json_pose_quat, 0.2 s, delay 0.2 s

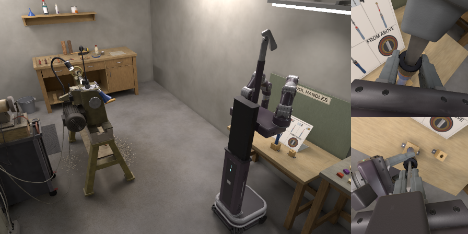R 442 68 368, 10 8 -99, 61 -80 -1, 10. L 441 66 272, 54 -63 -56, -76 -65 0, 38. Base. Camera -1439 -1228 1524, 42 76 -49, 88 -48 0
{"right": {"position": [0.442, 0.068, 0.368], "rotation": [0.024, -0.946, -0.319, -0.059], "gripper": 0.010}, "left": {"position": [0.441, 0.066, 0.272], "rotation": [0.195, 0.803, -0.371, 0.424], "gripper": 0.038}, "base": [0.000, 0.000, 0.000]}

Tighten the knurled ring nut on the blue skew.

{"right": {"position": [0.439, 0.069, 0.368], "rotation": [0.041, -0.709, -0.703, -0.047], "gripper": 0.000}, "left": {"position": [0.441, 0.067, 0.272], "rotation": [0.191, 0.803, -0.373, 0.424], "gripper": 0.028}}
